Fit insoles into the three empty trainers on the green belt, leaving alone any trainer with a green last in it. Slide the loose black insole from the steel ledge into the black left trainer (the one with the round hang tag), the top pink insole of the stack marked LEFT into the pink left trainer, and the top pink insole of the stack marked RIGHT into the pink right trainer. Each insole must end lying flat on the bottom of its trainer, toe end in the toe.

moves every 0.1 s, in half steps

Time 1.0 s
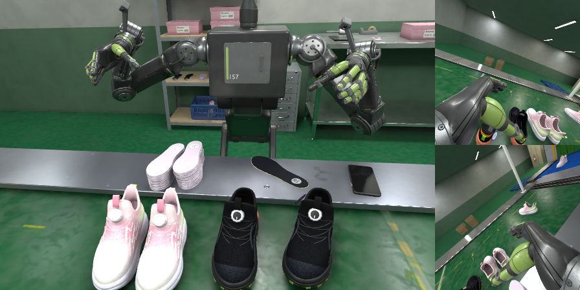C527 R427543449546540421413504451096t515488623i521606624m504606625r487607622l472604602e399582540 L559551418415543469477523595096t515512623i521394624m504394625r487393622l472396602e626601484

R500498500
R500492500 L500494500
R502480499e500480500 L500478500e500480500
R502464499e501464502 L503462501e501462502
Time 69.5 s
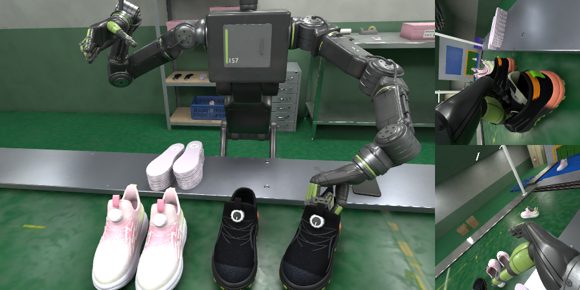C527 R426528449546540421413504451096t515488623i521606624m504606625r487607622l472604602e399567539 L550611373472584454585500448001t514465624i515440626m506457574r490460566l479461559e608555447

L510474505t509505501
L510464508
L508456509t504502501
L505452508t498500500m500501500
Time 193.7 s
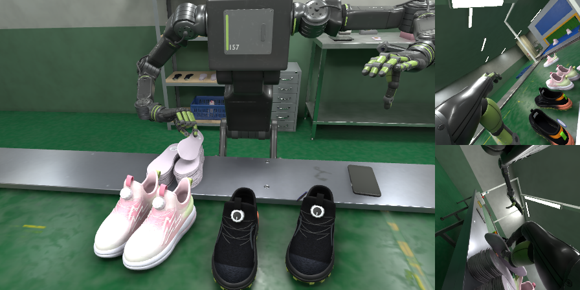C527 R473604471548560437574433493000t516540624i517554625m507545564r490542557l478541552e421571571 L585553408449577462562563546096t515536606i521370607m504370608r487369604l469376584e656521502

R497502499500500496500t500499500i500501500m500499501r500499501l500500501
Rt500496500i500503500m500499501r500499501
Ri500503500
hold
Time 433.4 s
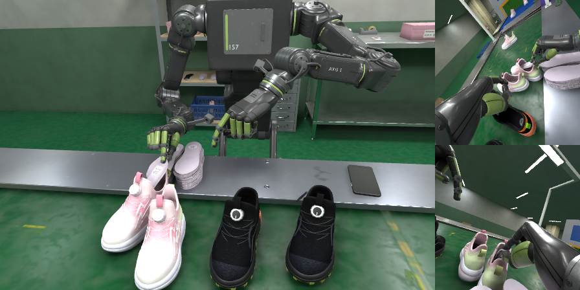C527 R457598420493556418464421450000t515536624i517550625m506545563r490542556l478542551e443595544 L506581408490599495589511543000t533422595i529390622m505460564r490462559l478462554e602550447

L432534508503502493500
L430534506501502494500
Rt503514495r499501499 L430534506501500494500
L432534508504500495500
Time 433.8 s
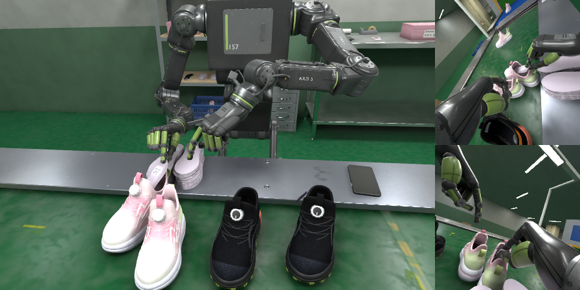C527 R457598419493556418464421450000t515536624i517550625m506545563r490542556l478542551e443594544 L490589409495600497590505543000t533422595i529390622m505460564r490462559l478462554e587552444

L432534508504500495500
L432534508501500494500
L436532507501500494500
L463518505
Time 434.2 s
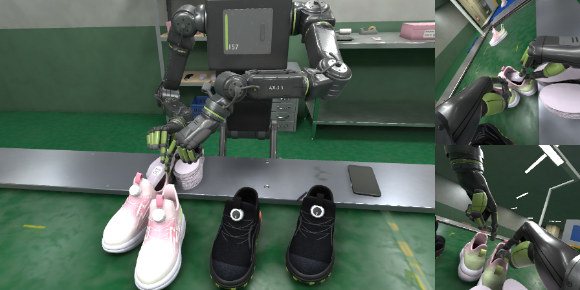C527 R457598419493556418464421450000t515537624i517551625m506545563r489543556l478542551e443594544 L475597410500600500590500543000t533422595i529390622m505460564r490462559l478462554e570553445

L489504502
L503498501
hold
hold
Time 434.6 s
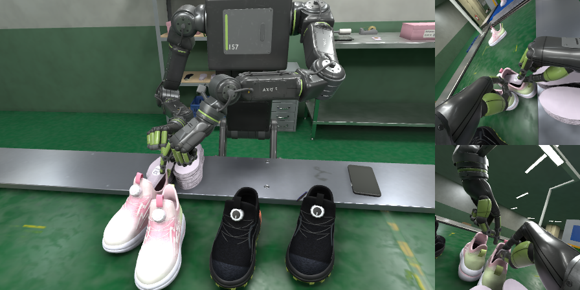C527 R457598420493556418464421450000t515537624i517551625m506545563r489543556l478542551e443594544 L474598410500600500590500543000t533422595i529390622m505460564r490462559l478462554e568553445

hold
R504498502 L503498501
L504498500
hold
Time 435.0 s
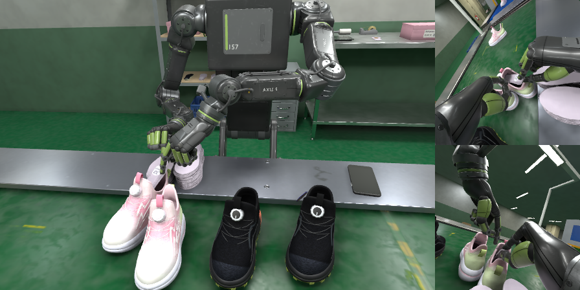C527 R457598420493556417464421450000t515537624i517551625m506545563r489543556l478542551e443595544 L474598410500600500590500543000t533422595i529390622m505460564r490462559l478462554e568553445

hold
hold
L500506500
L497516499
